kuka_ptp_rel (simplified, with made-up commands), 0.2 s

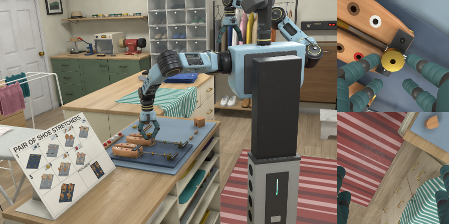R joints 134 -14 -120 35 147 -105 -45, 469 62 1375, 0 0 -100, 0 100 0, 112, tips 19 -66 131, 19 66 131, -19 66 131, -19 -66 131. L joints 71 134 -109 117 -94 55 -107, 120 572 963, 0 0 -100, 1 -100 0, 31, tips 19 23 131, 19 -24 131, -19 -21 131, -19 21 131. Torso joints 828. Base. Camera -1503 590 1605, 95 -7 -31, -9 -99 -5

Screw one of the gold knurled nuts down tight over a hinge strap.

R: PTP_REL {A1 -0.01, A2 0.08, A3 -0.01, A4 0.18, A5 0.00, A6 0.12, A7 0.03}
L: PTP_REL {A1 0.74, A2 -0.02, A3 -0.37, A4 1.15, A5 -1.29, A6 0.50, A7 25.14}
L: GRIP(30.4)
L: SET_ring({ring_x 0.0, ring_y 1.1, ring_z 0.1})
